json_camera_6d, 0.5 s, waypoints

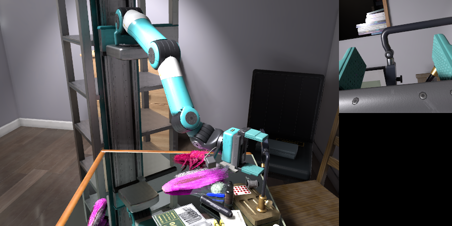R 247 115 770, 75 22 -62, 0 94 34, 94. Camera 547, -1 -94 -34
{"arm": {"position": [0.247, 0.115, 0.770], "rotation": [-0.662, 0.253, -0.705, 0.002, 0.942, 0.336], "gripper": 0.094}}

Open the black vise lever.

{"arm": {"position": [0.250, 0.120, 0.778], "rotation": [-0.662, 0.253, -0.706, 0.001, 0.941, 0.337], "gripper": 0.094}}
